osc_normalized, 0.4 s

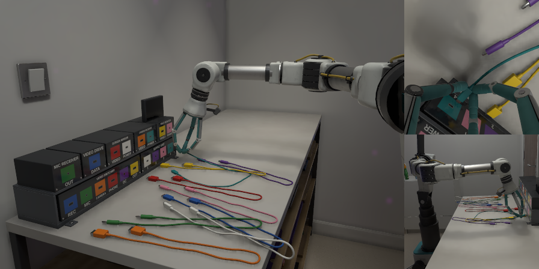R 696 -471 41, 32 -1 -95, -18 98 -7, 7, tips 0 -14 199, 5 5 197, -6 7 198. Base. Camera 199 548 393, 37 -89 -25, -93 -38 -1

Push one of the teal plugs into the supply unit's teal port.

[0.084, -0.005, 0.000, 0.016, 0.044, -0.032, 1.00, 0.000, 0.000, 0.000, 0.000, 0.000, 0.000, 0.000, 0.000, 0.000, 0.000, 0.000, 0.000]
